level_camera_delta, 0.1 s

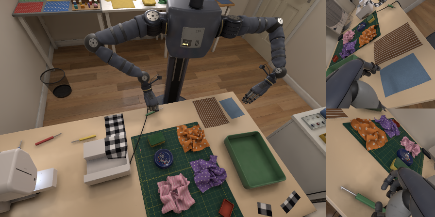R 2 869 626, 0 100 0, 51 0 -86, 15, tips 17 25 106, 17 68 108, 6 44 75, -10 40 66, -22 39 60. L 660 805 712, 0 100 0, 87 0 50, 96, tips 15 12 123, 21 -106 124, 4 -106 125, -13 -107 122, -28 -104 102. Base. Camera 1677, 6 81 58, 100 -8 0

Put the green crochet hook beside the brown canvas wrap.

R500514501500500500501t500500500i500500500m500500501r500500500l501500500 L500500500
